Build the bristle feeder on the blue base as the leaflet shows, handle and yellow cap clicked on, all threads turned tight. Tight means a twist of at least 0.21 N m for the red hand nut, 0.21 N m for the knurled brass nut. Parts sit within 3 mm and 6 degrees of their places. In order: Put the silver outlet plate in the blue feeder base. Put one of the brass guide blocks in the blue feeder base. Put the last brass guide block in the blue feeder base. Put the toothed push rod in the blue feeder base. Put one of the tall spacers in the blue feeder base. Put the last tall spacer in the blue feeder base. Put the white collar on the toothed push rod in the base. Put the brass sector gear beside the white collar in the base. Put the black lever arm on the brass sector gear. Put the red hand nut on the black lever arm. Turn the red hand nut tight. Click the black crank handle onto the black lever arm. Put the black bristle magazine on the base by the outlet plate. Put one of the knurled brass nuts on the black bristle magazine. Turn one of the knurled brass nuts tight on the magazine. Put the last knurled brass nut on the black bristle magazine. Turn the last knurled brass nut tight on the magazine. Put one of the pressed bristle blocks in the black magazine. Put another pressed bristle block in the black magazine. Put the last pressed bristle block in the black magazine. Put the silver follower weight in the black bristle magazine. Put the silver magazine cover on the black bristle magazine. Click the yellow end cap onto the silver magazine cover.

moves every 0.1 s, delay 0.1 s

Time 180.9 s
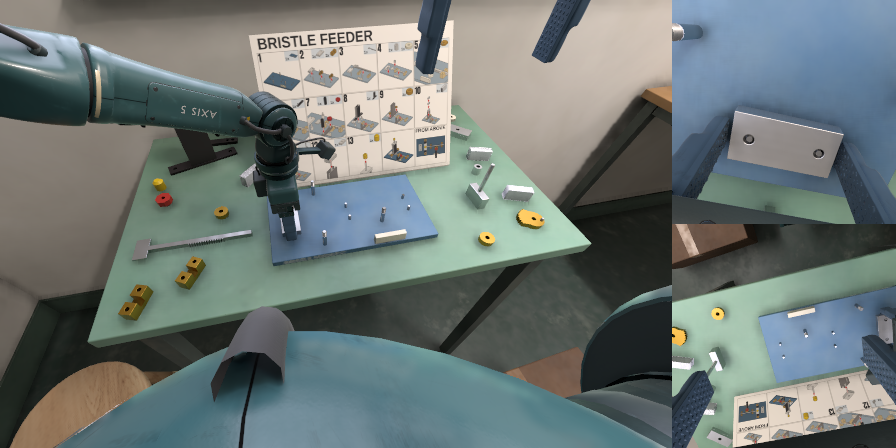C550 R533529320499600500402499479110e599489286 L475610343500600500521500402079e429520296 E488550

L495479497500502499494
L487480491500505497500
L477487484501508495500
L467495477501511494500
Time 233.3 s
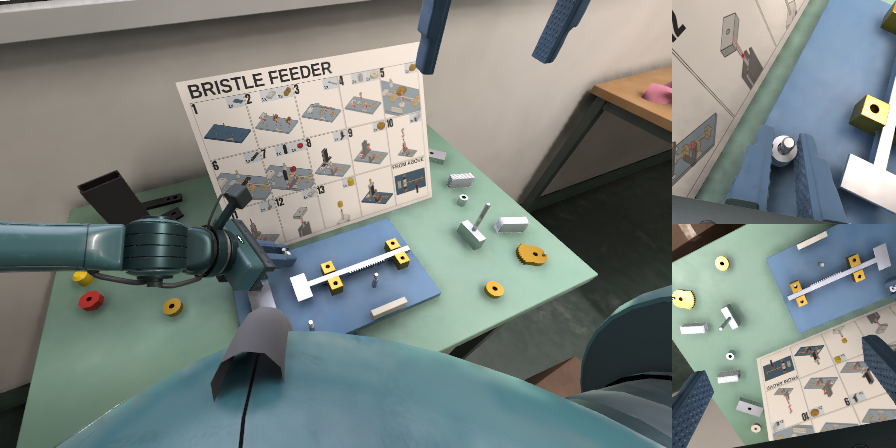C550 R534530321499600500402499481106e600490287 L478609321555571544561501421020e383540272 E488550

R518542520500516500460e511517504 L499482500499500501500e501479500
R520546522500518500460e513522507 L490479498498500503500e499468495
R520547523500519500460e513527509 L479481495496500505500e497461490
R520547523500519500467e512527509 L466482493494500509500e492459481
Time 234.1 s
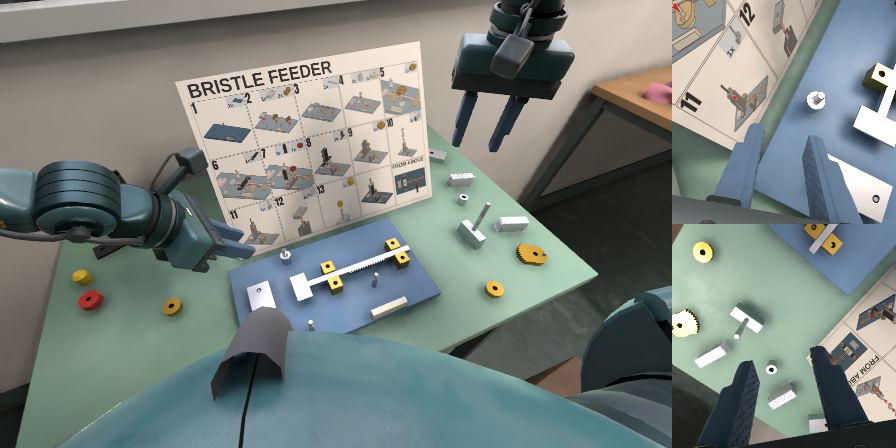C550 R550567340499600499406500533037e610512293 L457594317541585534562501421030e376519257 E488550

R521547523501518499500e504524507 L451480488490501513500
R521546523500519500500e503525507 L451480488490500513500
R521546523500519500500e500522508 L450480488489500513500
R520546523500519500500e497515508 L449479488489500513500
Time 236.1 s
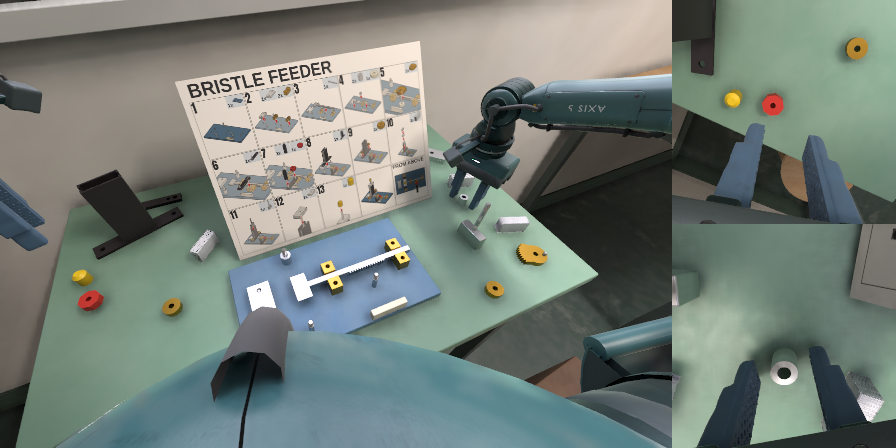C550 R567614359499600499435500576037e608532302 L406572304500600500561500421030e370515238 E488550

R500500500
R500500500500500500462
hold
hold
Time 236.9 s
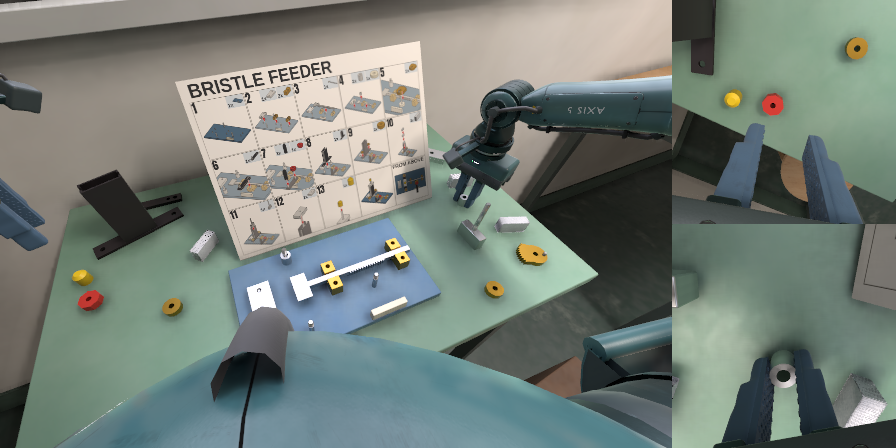C550 R567614359499600499435500576017e608532302 L406572304500600500561500421030e370515238 E488550

R499485500
R494477495500503500500
R485477486500508500500
R475482477500513500500
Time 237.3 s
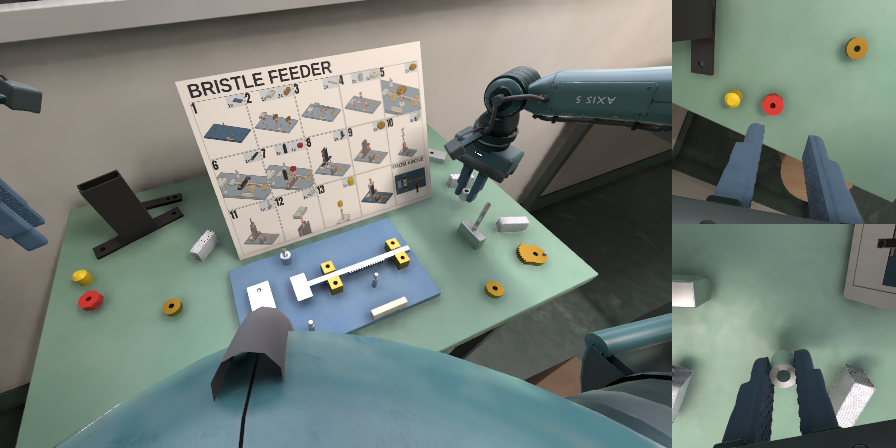C550 R565607358499600500437500578017e609530301 L406572304500600500561500421030e370515238 E488550

R468489470500517500500
R465493467500518500500e497491501
R464494466500519500500
R464494466500519500500
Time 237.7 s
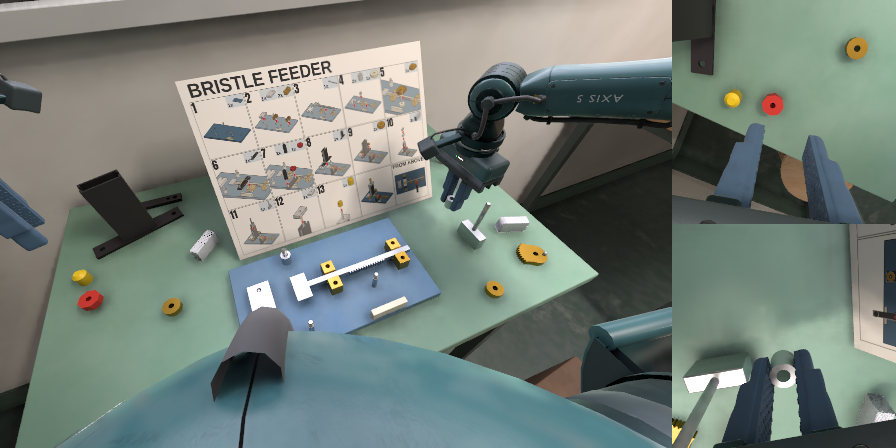C550 R552603345500600500457500590017e609527300 L406572304500600499561500421030e370515238 E488550

R464494466500520500500
R464494466500520500500
R464494466500519500500
R464494466500519501500e481489513
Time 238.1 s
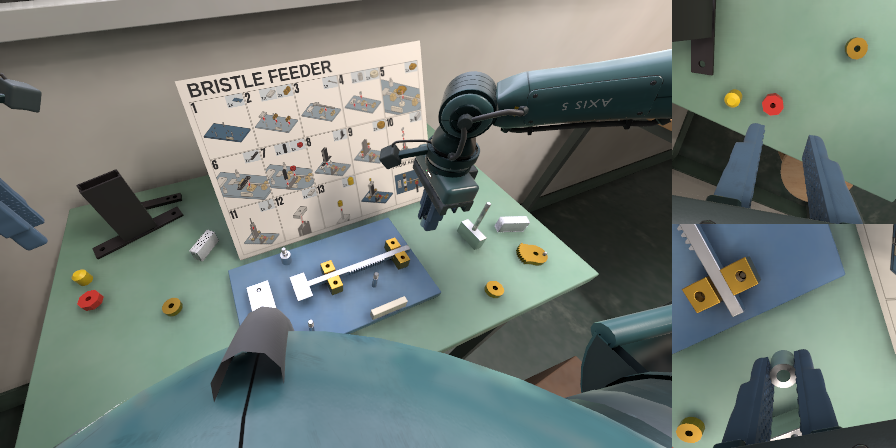C550 R535600329501600500487500599017e603523304 L406572304500600500561500421030e370515238 E488550

R464494466500520501500e476488515
R463494466500520500500e471488517
R463495466500519500500e469489517
R464495466500519501500e465490516
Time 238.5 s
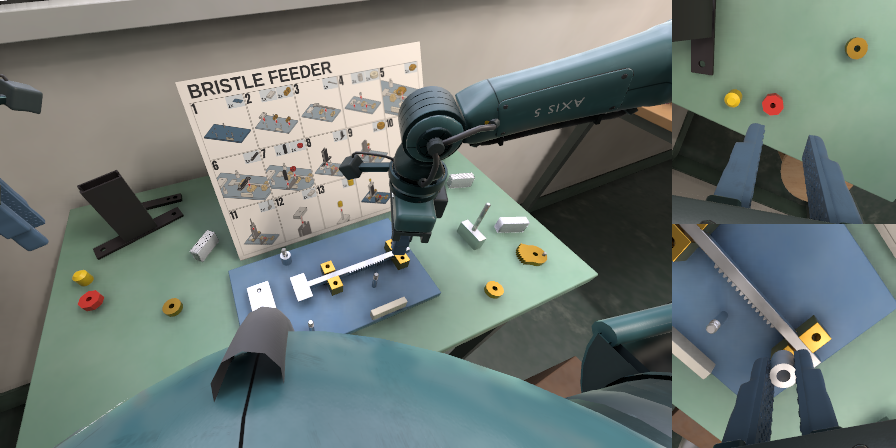C550 R522598316501600500512500599017e595519309 L406572304500600499561500421030e370515238 E488550

R464494466499520501500e462489515
R464494466499520500500
R464494466500520500500
R465495466500519501500
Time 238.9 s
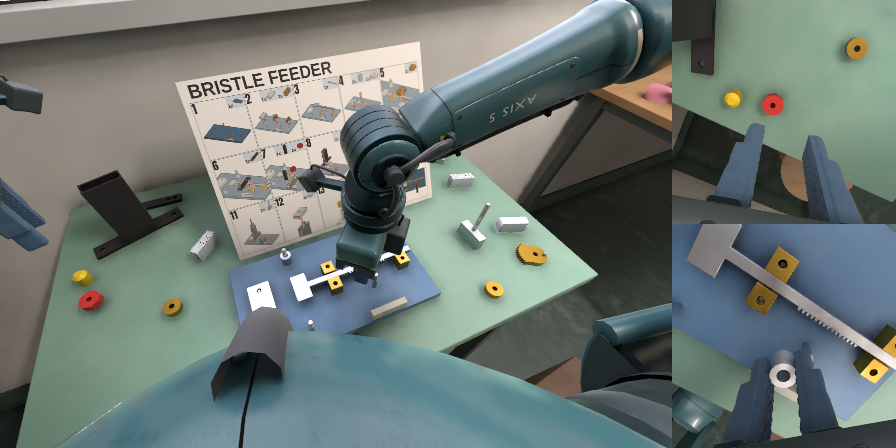C550 R507596302501600500539500592017e579515316 L406572304500600500561500421030e370515238 E488550

R466496468499518501500
R472502474499514501500
R482512484500510500500e471501503
R492515492500505500500e483503502
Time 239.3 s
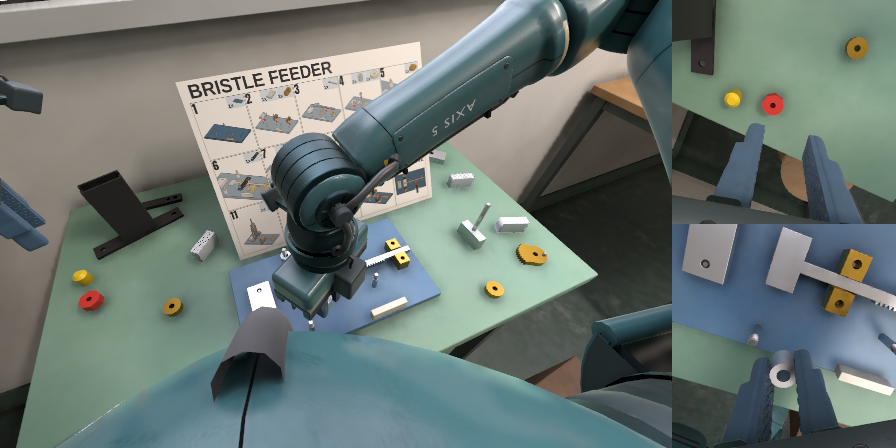C550 R495596290501600499558501581017e560512319 L406572304500600500561500421030e370515238 E488550

hold
hold
R500500500
hold
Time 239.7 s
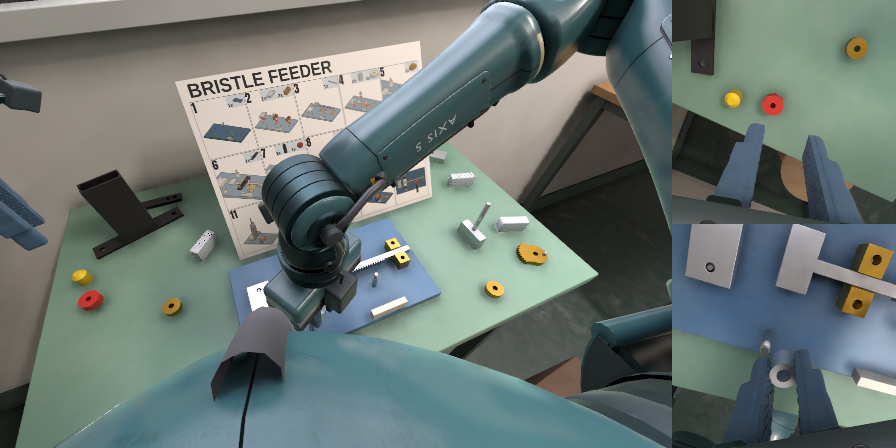C550 R494598289501600499561501579017e556513319 L406572304500600500561500421030e370515238 E488550

R498500499
R496500498
R494500498
R493500498500500501500
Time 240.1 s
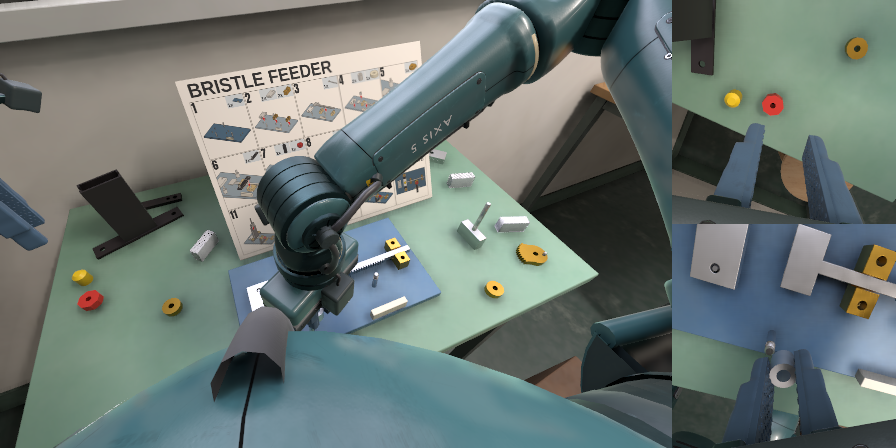C550 R492599288501600499561500580017e554513319 L406572304500600500561500421030e370515238 E488550

R494501497
R496502498
R498503499
R499504500
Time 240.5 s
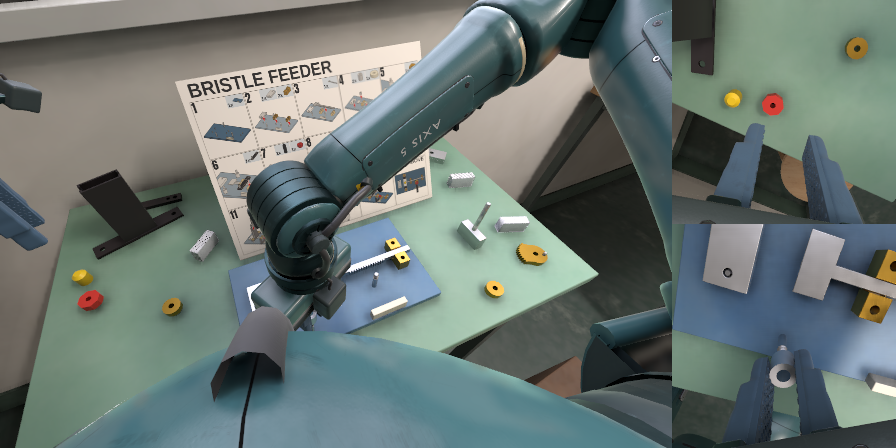C550 R490599287500600499561501580017e552513319 L406572304500600500561500421030e370515238 E488550

R499505500
R500507500
R500510500
R500513500
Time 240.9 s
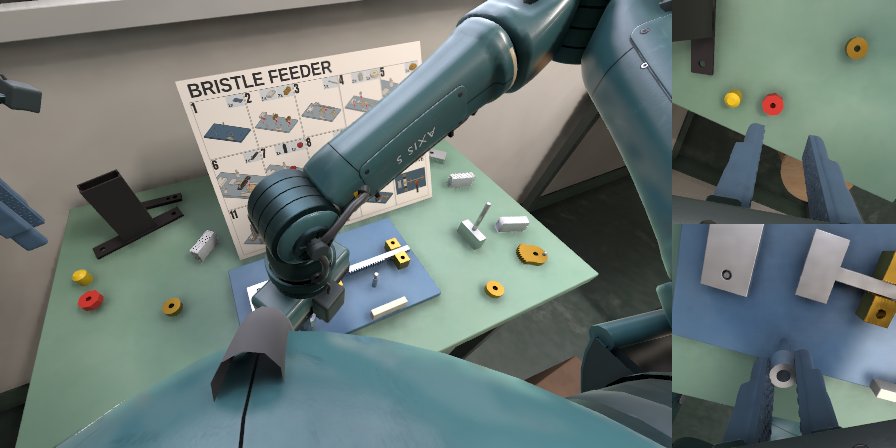C550 R490602287500600499561501580017e551515320 L406572304500600500561500421030e370515238 E488550

R500516500
R500518500
R500521500
R499514500
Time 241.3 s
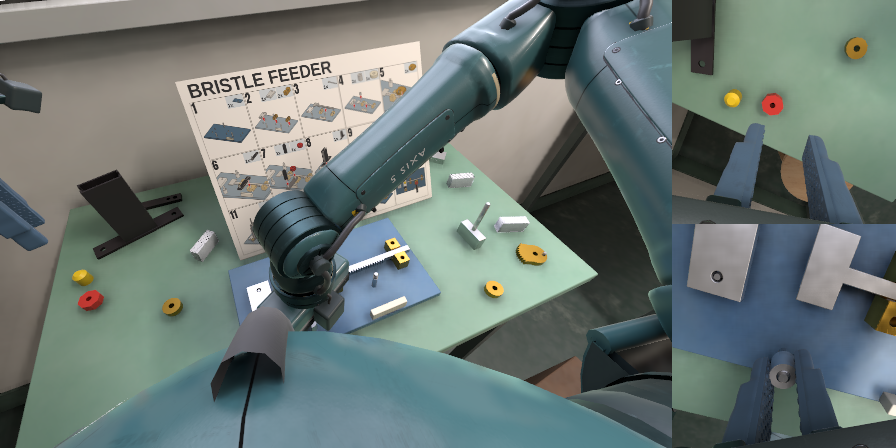C550 R490608287500600499561501580017e549518321 L406572304500600500561500421030e370515238 E488550

R500506500
hold
hold
hold
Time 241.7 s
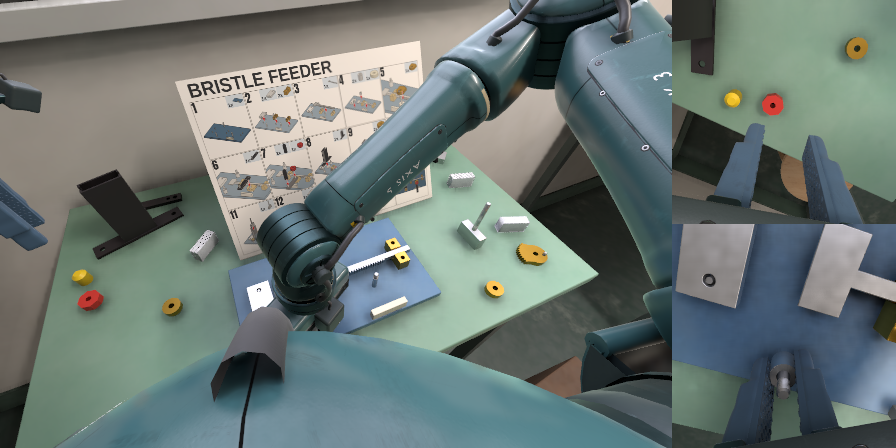C550 R490611287500600499561501580017e548521321 L406572304500600500561500421030e370515238 E488550

R500500500500500500510
R500500500500500500508
hold
hold
R500498500
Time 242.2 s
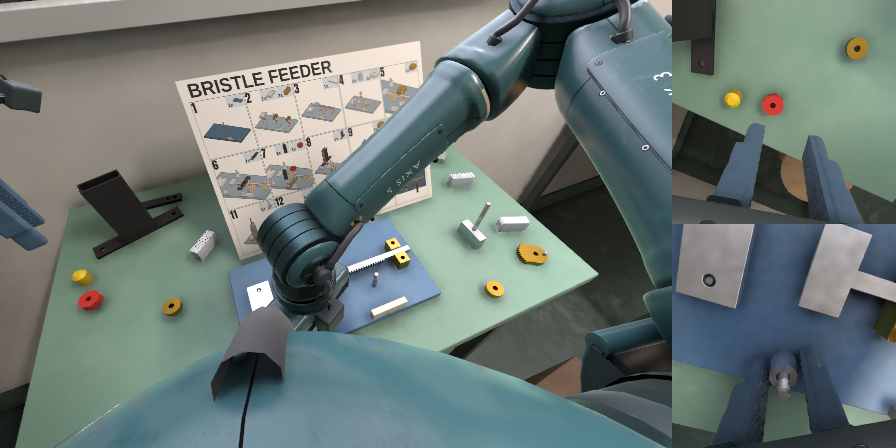C550 R490611287500600499561501580025e548521321 L406572304500600500561500421030e370515238 E488550

R500488500
R500475501
R503464505500501500500e516476494
R508459510501501501500
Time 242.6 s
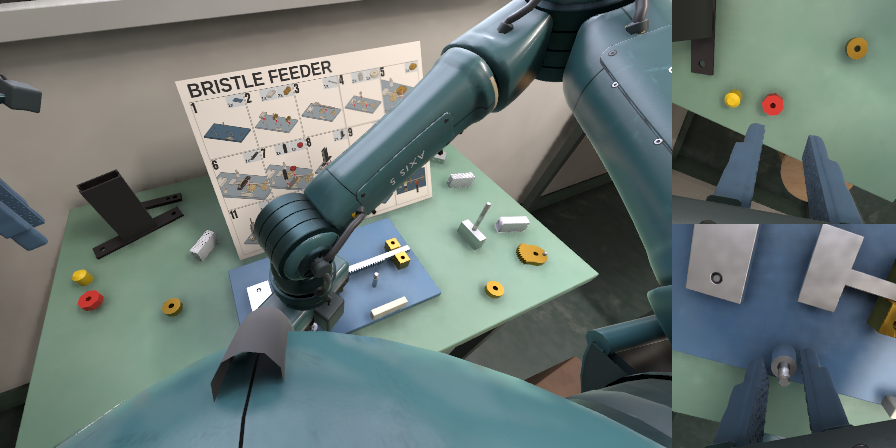C550 R490604287500600499561501580025e552515320 L406572304500600500561500421030e370515238 E488550

R515463519502502502500
R521472528502502503523 L501500500
R527484537503503504500
R531493541503504504500
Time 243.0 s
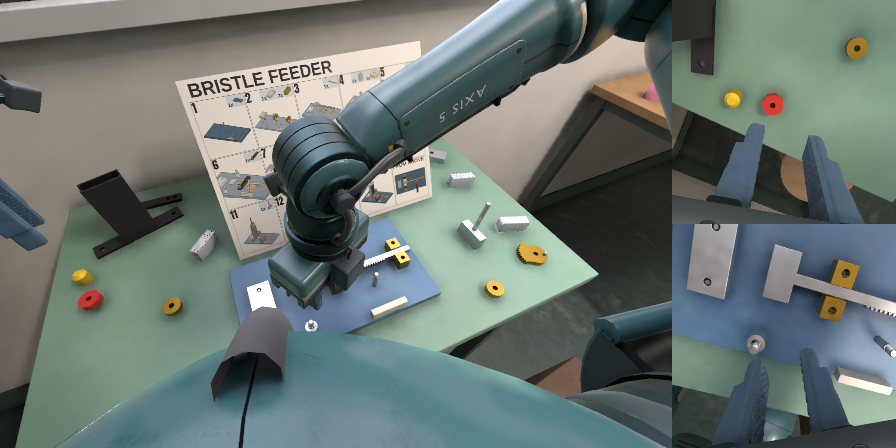C550 R496591295497600501563501578025e564510317 L406572304500600500561500421030e370515238 E488550

R534498544504504504500
R534499546504504504500
R535500546505504504500e546510481
R535500546505504504500e542509479
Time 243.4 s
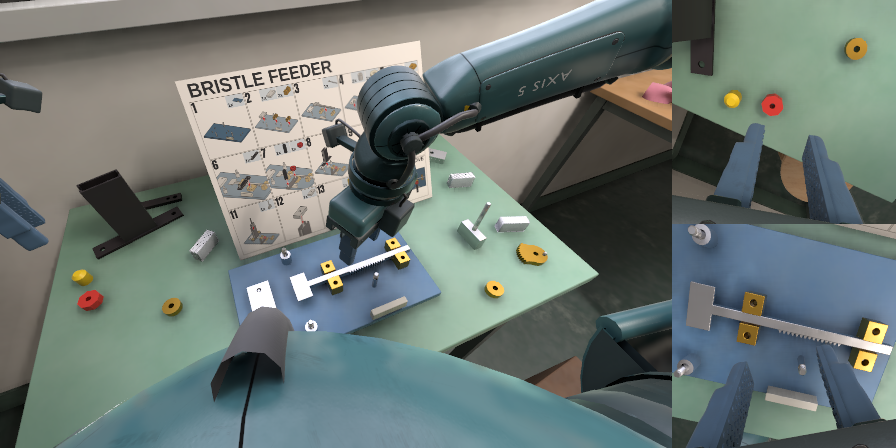C550 R509589313490599507566502575048e587513312 L406572304500600500561500421030e370515238 E488550

R535500546505504505500
R534500546505504505500
R535500546505504504500
R535500546505504504500
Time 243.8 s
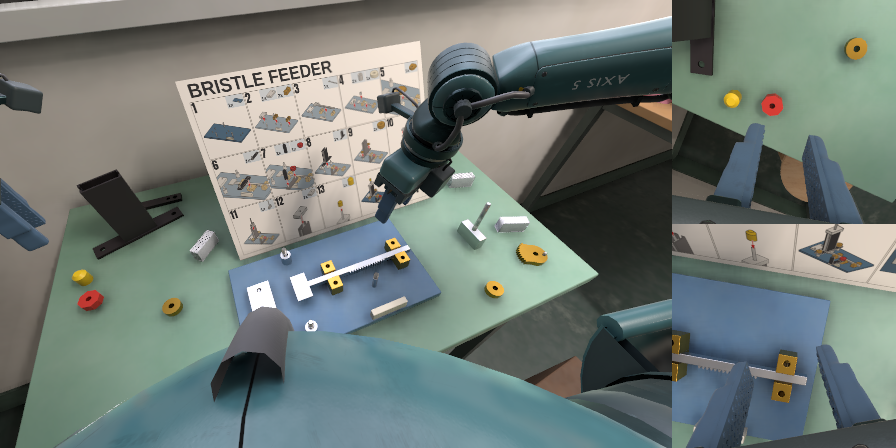C550 R523589332483598514570502571048e603519303 L406572304500600500561500421030e370515238 E488550

R535499546505505504500
R534499546505505504500
R534499546505504504500e509506492
R535500546505504504500e506506495
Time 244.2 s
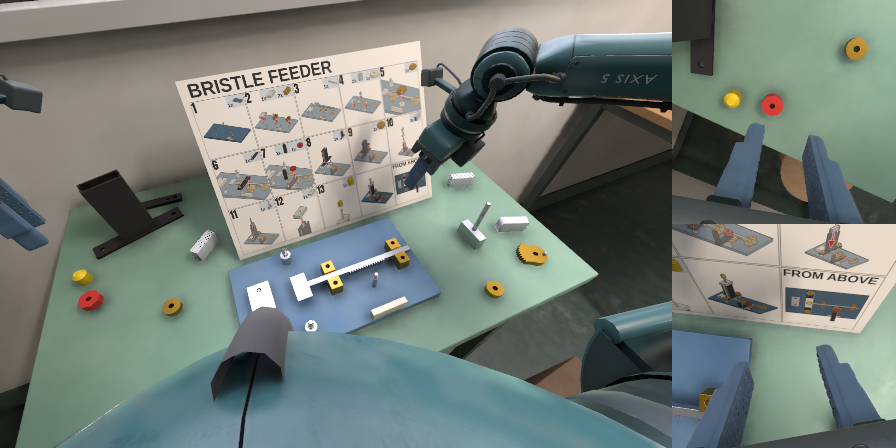C550 R537588351479595522575502566048e611524297 L406572304500600500561500421030e370515238 E488550

R535499546505504504500e504506497
R534500546505504504500e501506500
R533501548506504504500
R530503549507505504500
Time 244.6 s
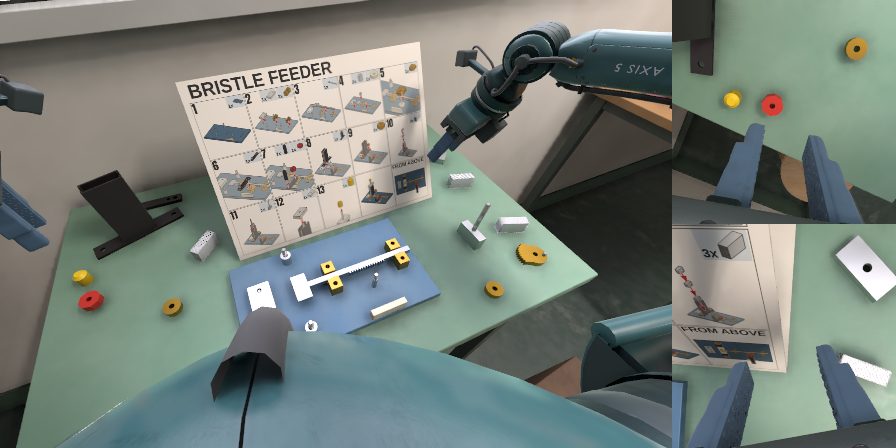C550 R552588371474592529578502562048e613527296 L406572304500600500561500421030e370515238 E488550

R522509551508506505500
R513515553509507506500
R501522554511507506500
R492526552512508506500
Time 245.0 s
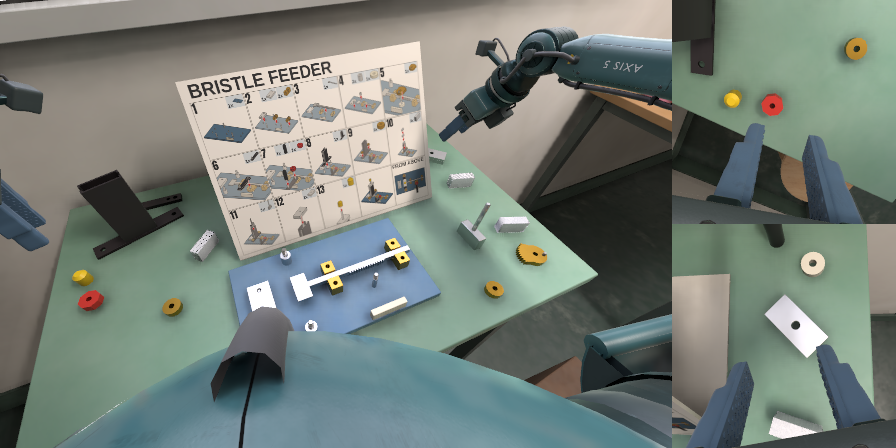C550 R562592392470586541583502556048e608531301 L406572304500600500561500421030e370515239 E488550

R485529549512508506500
R483529546511507507500
R485527537509506505500
R489522526507505503500
